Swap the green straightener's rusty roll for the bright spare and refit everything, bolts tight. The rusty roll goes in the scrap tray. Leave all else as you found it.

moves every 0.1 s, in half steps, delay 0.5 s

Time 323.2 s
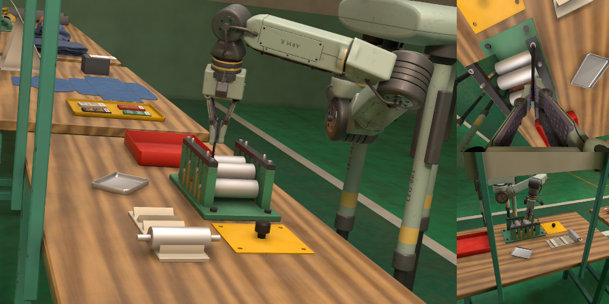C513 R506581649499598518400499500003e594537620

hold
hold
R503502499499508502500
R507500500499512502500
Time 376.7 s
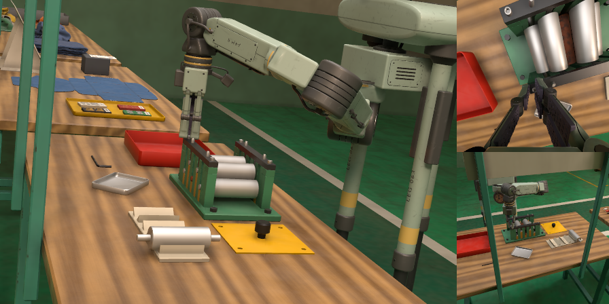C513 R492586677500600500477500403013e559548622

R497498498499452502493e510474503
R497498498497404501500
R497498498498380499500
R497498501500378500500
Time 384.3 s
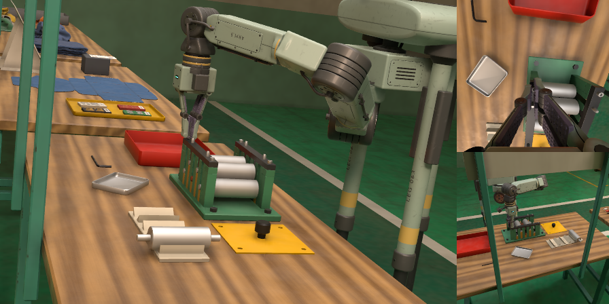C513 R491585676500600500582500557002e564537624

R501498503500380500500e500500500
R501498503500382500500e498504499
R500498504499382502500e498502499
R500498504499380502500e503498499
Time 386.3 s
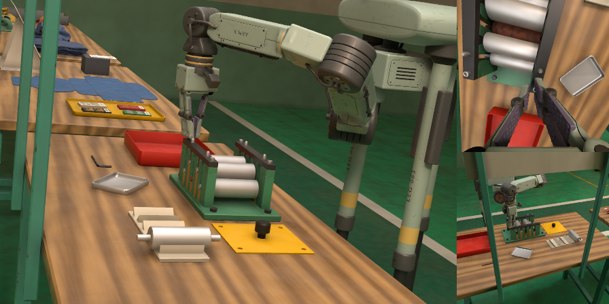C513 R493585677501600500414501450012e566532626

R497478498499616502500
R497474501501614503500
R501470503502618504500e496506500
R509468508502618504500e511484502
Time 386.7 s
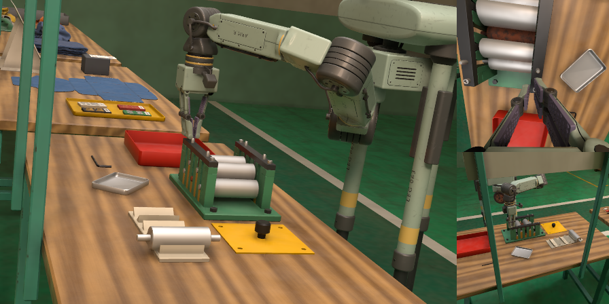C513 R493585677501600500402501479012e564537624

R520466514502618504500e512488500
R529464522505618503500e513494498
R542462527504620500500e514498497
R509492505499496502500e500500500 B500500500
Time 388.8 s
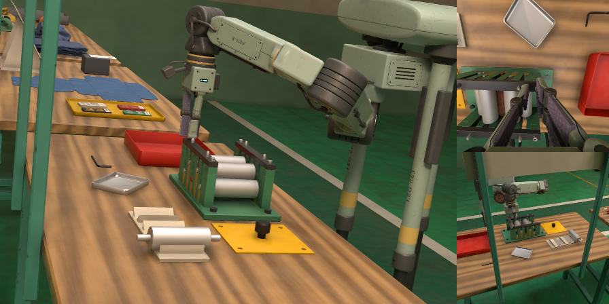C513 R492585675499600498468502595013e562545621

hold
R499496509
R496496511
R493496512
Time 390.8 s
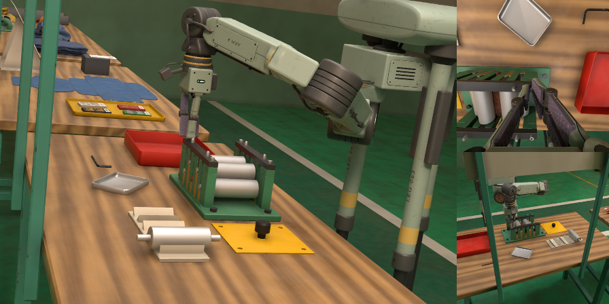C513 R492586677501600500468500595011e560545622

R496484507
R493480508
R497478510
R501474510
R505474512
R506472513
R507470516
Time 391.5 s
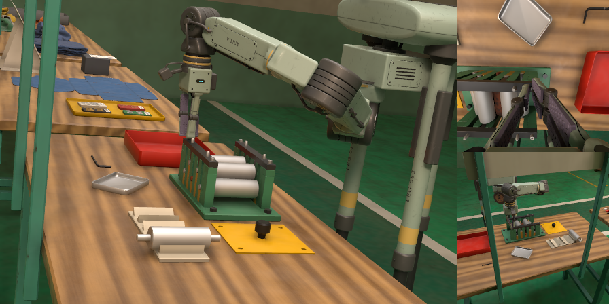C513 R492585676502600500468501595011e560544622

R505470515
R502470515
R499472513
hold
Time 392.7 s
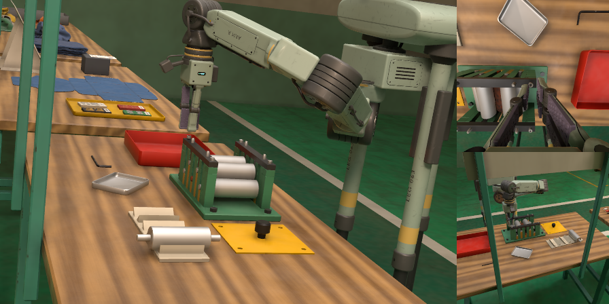C513 R492581678501600501469499595014e560543623

R499502497499596502500e498506499
R500502496499616502500e499498502
R499502497499620502500e500500500
R499502497499618502500e503500499
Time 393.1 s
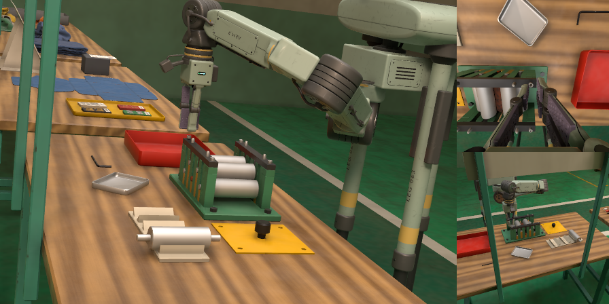C513 R492581678501600501469499595014e560543623

R499502497500620500500e503498499
R499502497500620500500e498504499
R498504499500622500500e502498501
R499506502500618500500e498506499
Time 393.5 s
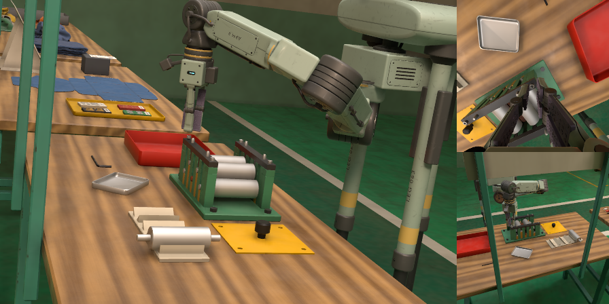C513 R491582677500600500543500590014e560543623

R502506501500616500500e500500500
R501506503500620500500e497508498
R500506500498618499500e497502501
R500506500500618500500e499500502
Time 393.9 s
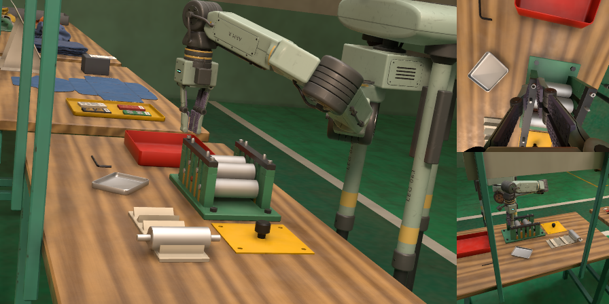C513 R491582676500600500597500524014e560543622

R500506500500618500500e500502500
R502506501500620500500e503498499
R502506501498618499500e498506499
R500506500498620499500
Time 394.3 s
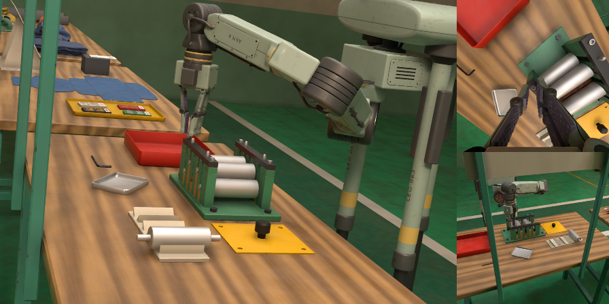C513 R491584677500600500582500442014e560544622

R500506500501610498500e489528496
R500504500501570498500
hold
hold
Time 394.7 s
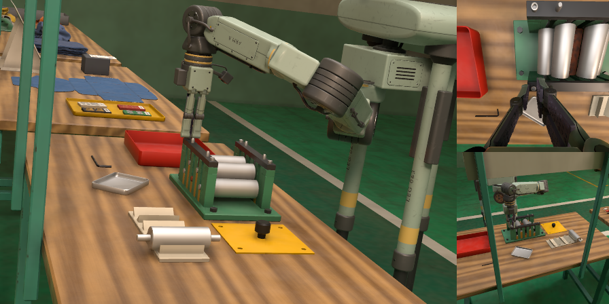C513 R492585677500600499509499400014e560545622

hold
R500498500500452500493e512474503
R500498500500404500500
R500498500499384502500
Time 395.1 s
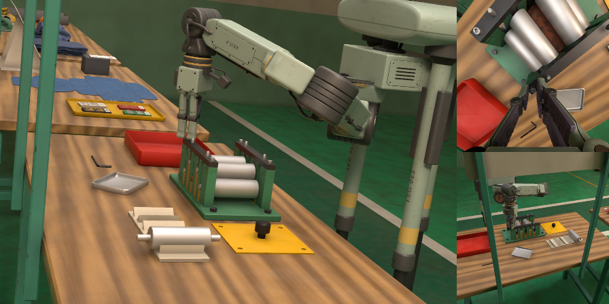C513 R492586677500600500457500410014e558549621

R498502499499382502500
R498502499500382500500e518464509
R498502499500382500500e511480504
R498502499500384500500e500500500
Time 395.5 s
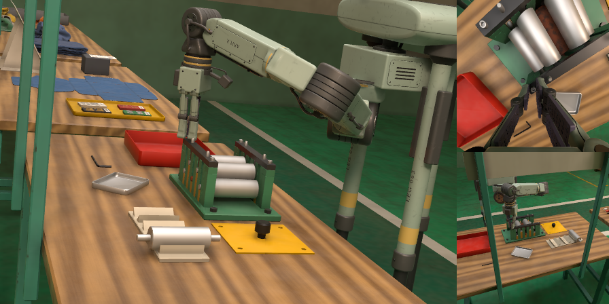C513 R492586677500600500489500401007e560544622

R499502497500384500500e503498499
R499502497500382500500e501504498
R501502498499382502500e503500499
R501502498499382502500e501502498
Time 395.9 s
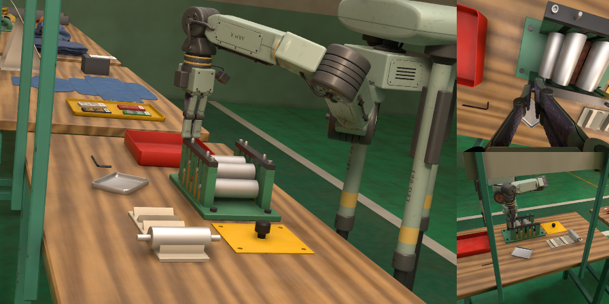C513 R491586677500600499569500427006e563537624

R501502498500384500500e499504497
R501502498500384500500e502498501
R501502498500382500500e501504498
R501502498500382500500e503498499
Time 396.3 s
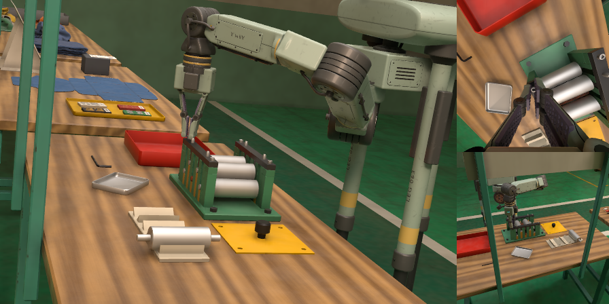C513 R491585677500600500600500505006e564537624

R500502500500382500500e501502498
R500502500499380502500e501502498
R500502500499382502500e503500499
R500502500500384500500e501502498
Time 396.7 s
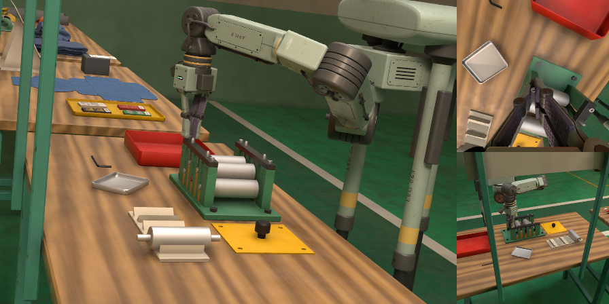C513 R491585676500600500562500578005e564537624

R500502500500382500500e502496501
R500502500500380500500e500500500
R499502502499380502500e503500499
R499502502499384502500e500502500
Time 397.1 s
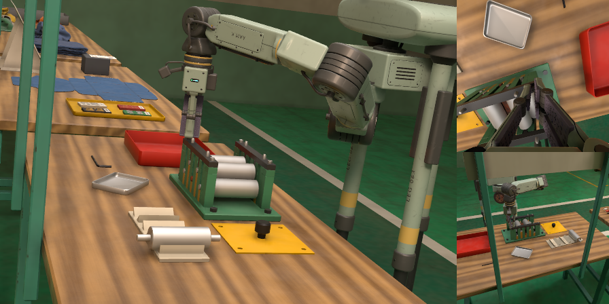C513 R492585676500600499481501598005e564536624

R499502502499380502500e498502499
R499502502500384500500e502496501
R497502501502390501500
R498502499500416500500
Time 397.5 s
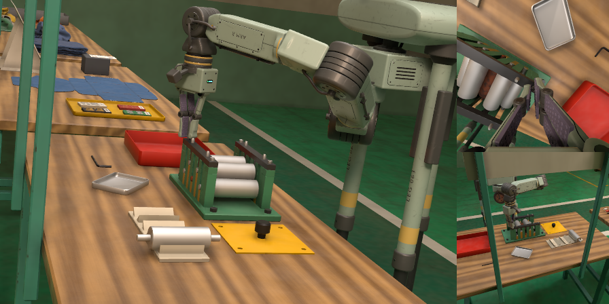C513 R492585676500600500414500551005e564536624

R498502499500458500508
R498502499500528500500e493518491
R498502499500588500500
R498502499500616500500
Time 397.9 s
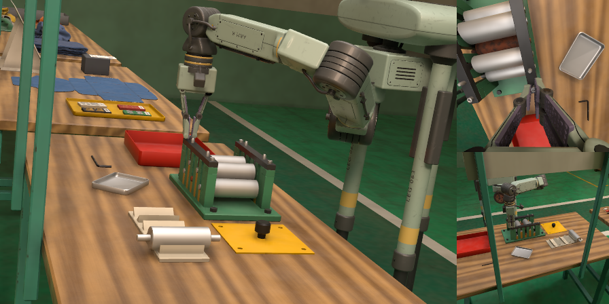C513 R492585677500600500405500469005e565534625

R500500500500624500500
R500500500500624500500
R500500500500624500500e490526494
R500500500500622500500e495514497
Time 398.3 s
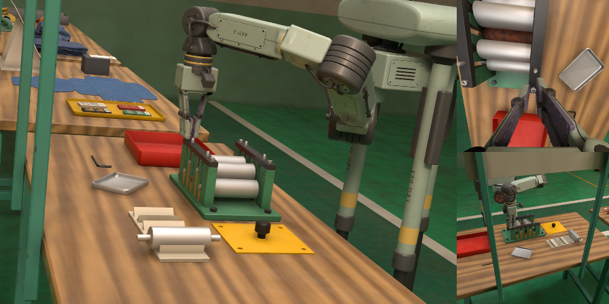C513 R492586676500600500402500479014e564536624

R500500500500622500500e500500500
R498500499500624500500e499498502
R498500499500624500500e499498502
R500500500500622500500e502496501
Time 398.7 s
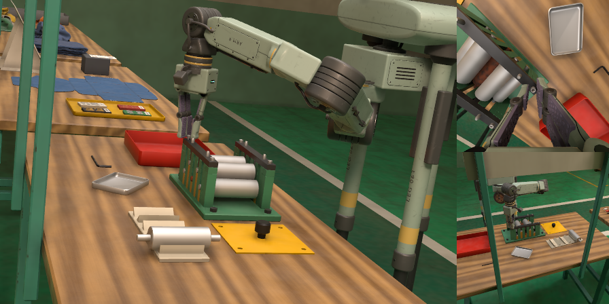C513 R492586676500600500423500564014e561545622

R500500500500622500500e497502501
R500500500500624500500e499496502
R497500501500622500500e496506500
R499500502500624500500e499498502
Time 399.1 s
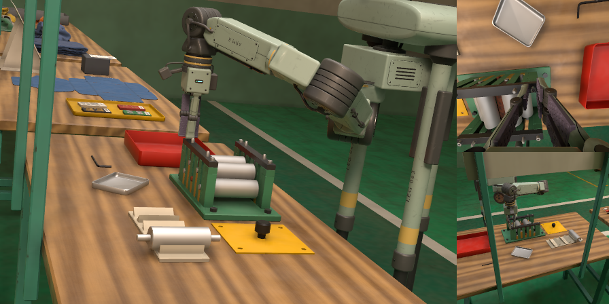C513 R491586676500600500501500600014e561545622

R499500502500620500500e497500501
R500500500500622500500e500498500
R500500500500622500500e502496501
R500500500500622500500e500502500
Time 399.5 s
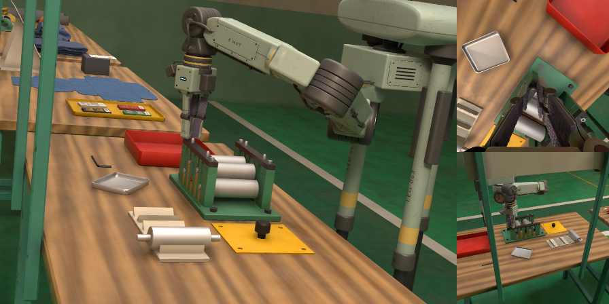C513 R491585676500600500579500561014e560545622

R502500501498622499500e497502501
R502500501498624499500e496506500
R500500500500622500500e502496501
R500500500501622498500e500500500
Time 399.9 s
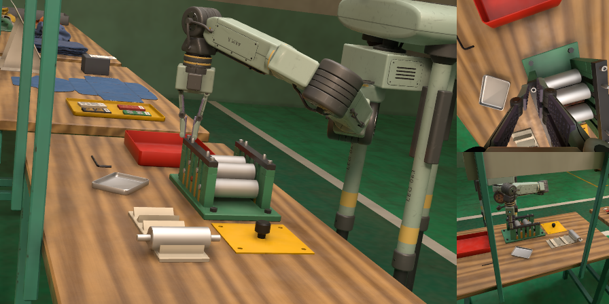C513 R491586677500600500597500477014e560545622

R502500501500622500500e502496501
R502500501500622500500
R500500500500614500500e486528496
R500502500500572500500
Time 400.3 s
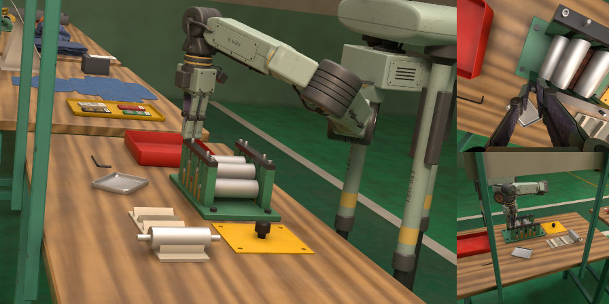C513 R491586677500600500543500410014e560545622

R500500500500528500500
hold
hold
R500500500498450499493
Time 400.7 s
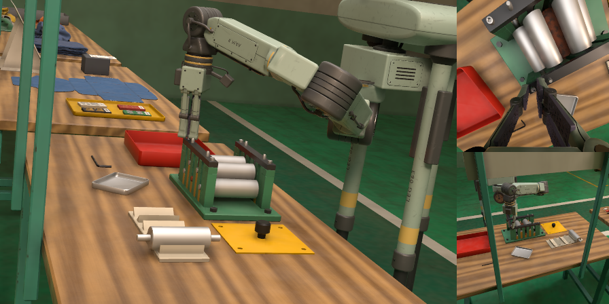C513 R492586677500600500459500409014e559548621

R500500500500402500500
R500500500500384500500
R498500499500380500500e522446513
R498500499500378500500
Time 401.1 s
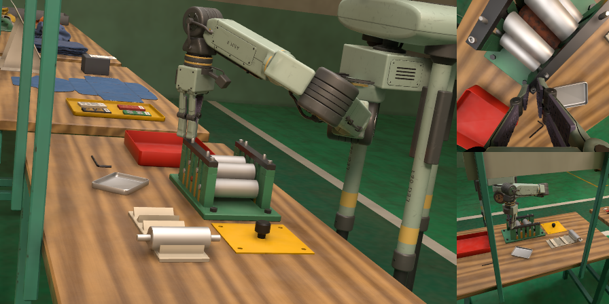C513 R492585677500600500448500415014e559549621

R498500499499378502500e512472507
R498500499499380502500e500498500
R499500497500382500500e500500500
R499500497500378500500e498504499
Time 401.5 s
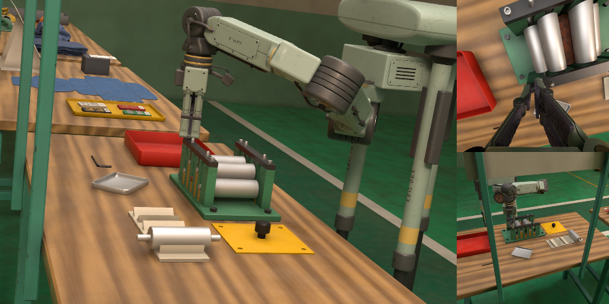C513 R492585677500600500522500402006e562540623

R499500497500378500500e504496500
R501500498499380502500e503500499
R501500498499378502500e503498499
R501500498500380500500e503500499
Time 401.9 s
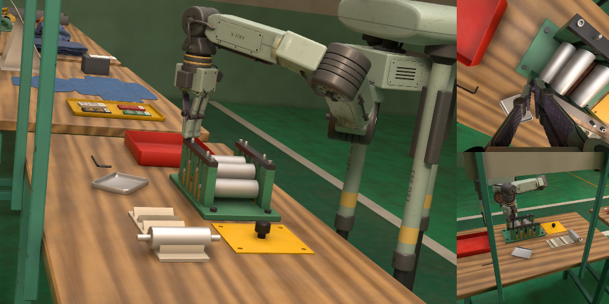C513 R491585677500600500589500454006e563537624

R501500498500380500500e500500500
R500500500500380500500e500500500
R500500500500378500500e499504497
R500500500499380502500e501504498
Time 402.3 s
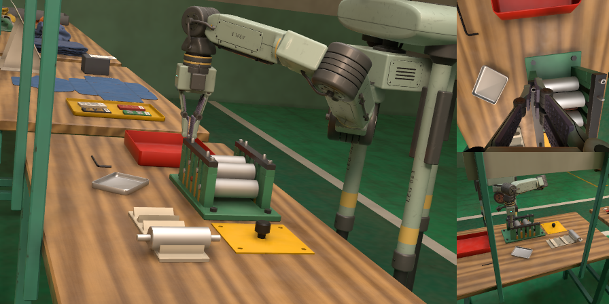C513 R491585676500600499592500540005e564537624

R500500500499382502500e503498499
R500500500499380502500e501502498
R500500500502378501500e503494502
R500500500502378501500e502500501
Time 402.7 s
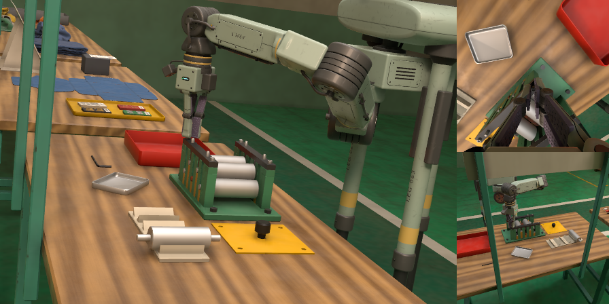C513 R491585676500600500528500596005e564537624

R500500500500380500500e502496501
R499502502500378500500e499498502
R499500502499378502500e497506498
R499500502499380502500e502496501
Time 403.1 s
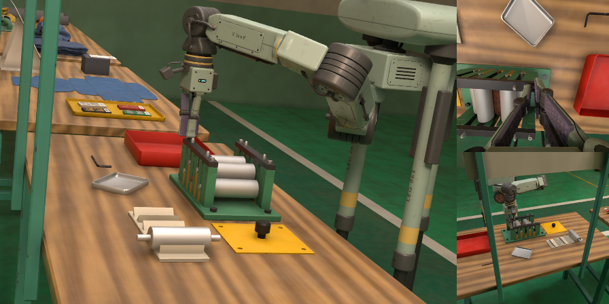C513 R492585676500600500444500583005e564536624

R499500502500388500500
R500500500500418500500
R500500500500460500508e502498501
R498500499500528500500
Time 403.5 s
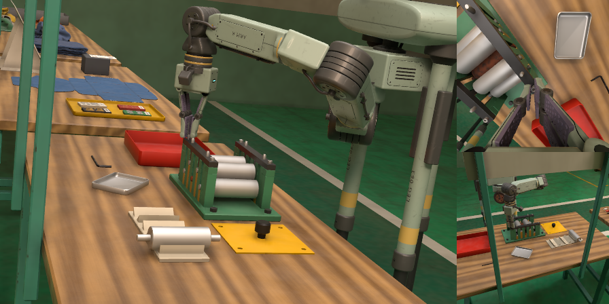C513 R492585677500600500401500510005e564537624

R498502499500588500500
R500500500500616500500e478556482
R500500500500622500500
R500500500500624500500e485530494
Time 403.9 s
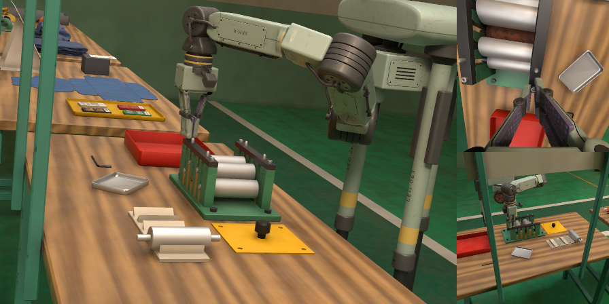C513 R492585677500600499412500453007e566532626

R501502498500624500500e491514499
R501500498498622499500e500498500
R498500499500624500500e499498502
R498500499500622500500e498496503
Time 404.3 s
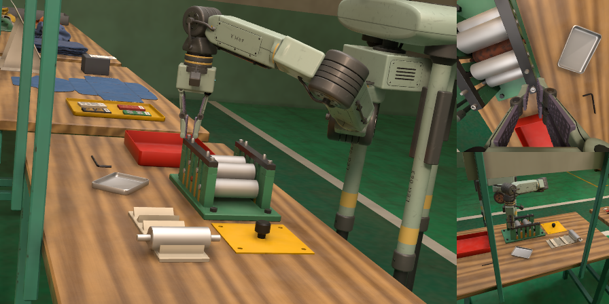C513 R492585677500600500403500524014e561543622

R500500500500624500500e502496501
R500500500500624500500e497502501
R500500500500624500500e497502501
R497500501500624500500e495506501
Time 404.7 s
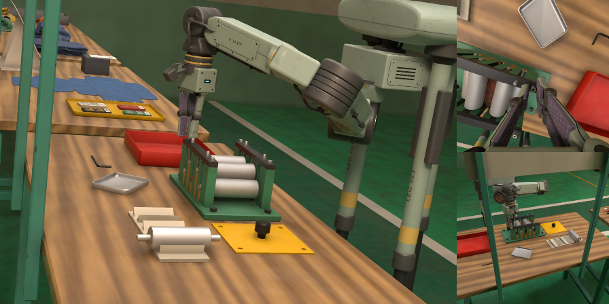C513 R492585676500600500458500591014e561544622

R497500501498612499500e501492503
R500500500500574500500e501486505
R500500500500530500500
hold
